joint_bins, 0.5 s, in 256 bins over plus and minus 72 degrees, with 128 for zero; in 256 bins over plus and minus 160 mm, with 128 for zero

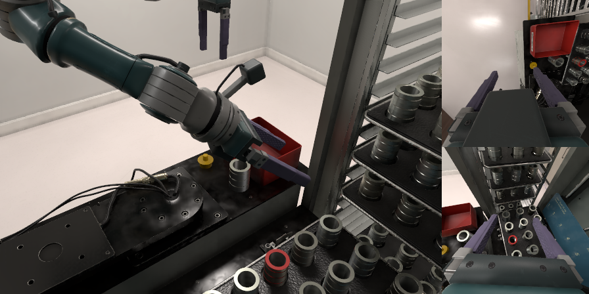R joints 26 69 -42 67 -53 35 -67, 441 -398 346, 70 33 -63, 43 -90 0, 80. L joints 54 18 -74 117 60 -101 133, 241 12 347, 0 -11 -99, 70 -71 7, 80. Torso joints 830. Camera 405 -831 701, -13 78 -62, 99 17 0

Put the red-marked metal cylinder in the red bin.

128 128 128 128 128 128 128 255 128 128 128 128 128 128 128 255 93
